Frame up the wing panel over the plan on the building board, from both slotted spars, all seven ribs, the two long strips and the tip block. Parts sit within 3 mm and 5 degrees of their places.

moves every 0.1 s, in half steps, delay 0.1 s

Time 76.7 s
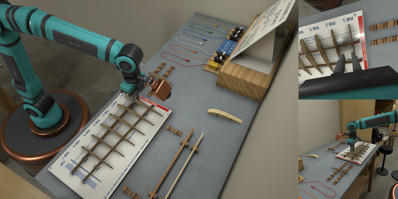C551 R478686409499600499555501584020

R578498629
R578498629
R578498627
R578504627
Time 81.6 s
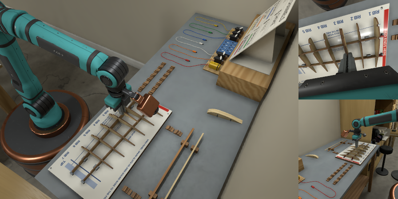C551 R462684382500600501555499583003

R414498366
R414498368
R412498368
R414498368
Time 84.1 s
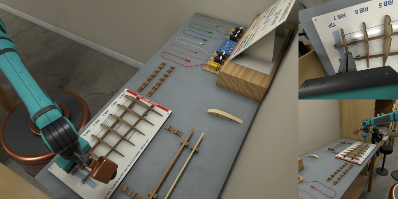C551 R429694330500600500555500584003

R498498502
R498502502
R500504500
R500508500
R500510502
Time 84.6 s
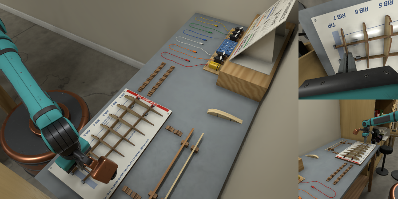C551 R429694330500600500555500584003

R498512502
R498510502
R498510502
R500510502
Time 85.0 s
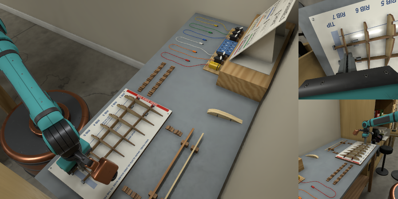C551 R429696330500600500555500583003

R500510502
R500510502
R498508502
hold
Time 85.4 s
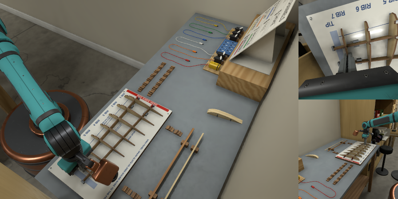C551 R429699330500600500555500584003

R498500502
hold
hold
R498500502500500500517
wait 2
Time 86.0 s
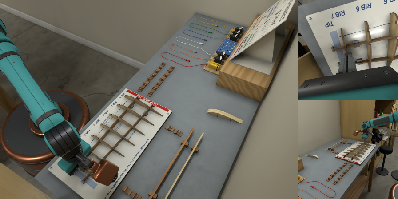C551 R429699330500600500555500583017

hold
R500490502
R500472502
R506452502500504500500
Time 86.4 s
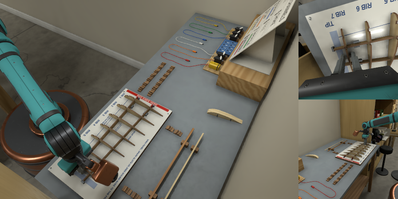C551 R429698330500600500555500583020

R520430503500512500500
R538424504500524500500
R562434505500536500500
R578452506500544500500
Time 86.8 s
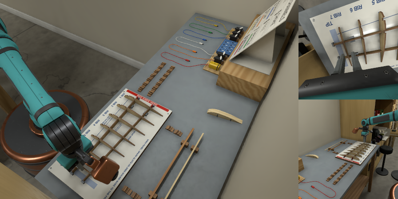C551 R434688330500600500563500578020

R592470508500550500500
R596482508500550500500
R598490508498552500500
R598494508498552498500
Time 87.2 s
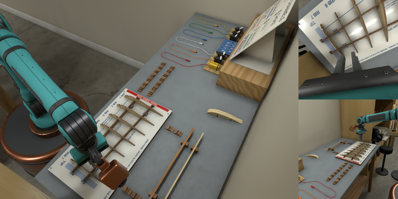C551 R448685331499600500581500558020

R600496508498552498500
R600498508500552498500
R600498508500552500500
R598498508500552500500
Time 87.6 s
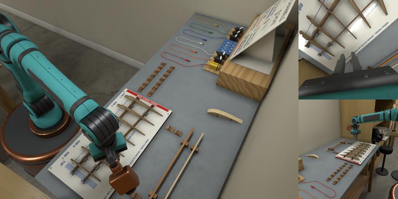C551 R462684331500600500593500537020

R598496508500550500500
R599498510500550498500
R600498508500550498500
R601498510500552498500
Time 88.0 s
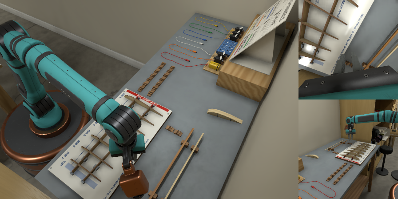C551 R479684333500600500600500507020

R600498508500552500500
R598498508500552500500
R598500508500552500500
R598504508500552500500
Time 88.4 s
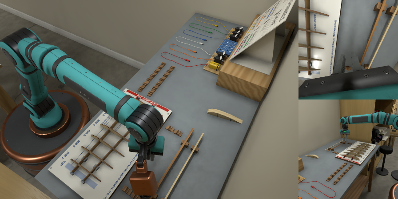C551 R494685333500600500598500479020

R598510508500552500500
R592520508500550500500
R576536507500544500500
R558544507500534498500
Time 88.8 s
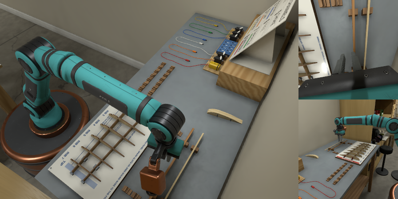C551 R507687334499600500590501456020

R534542504498522498500
R516534503
R504520502
R500512502
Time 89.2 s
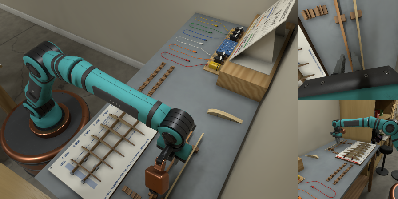C551 R513693335500600500584500445020

R500504502500500500500
hold
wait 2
R498500502
R498504502
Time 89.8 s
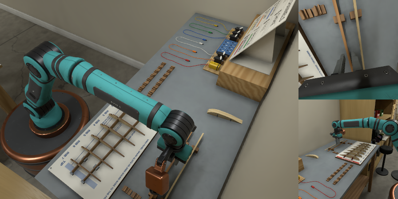C551 R514695335500600500584500445020

R498508502
R498510502
R498510502
R498510502
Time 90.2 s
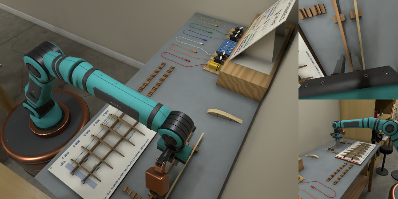C551 R513696335500600500584500445020

R498510502
R498510502
R500510502
R500510502
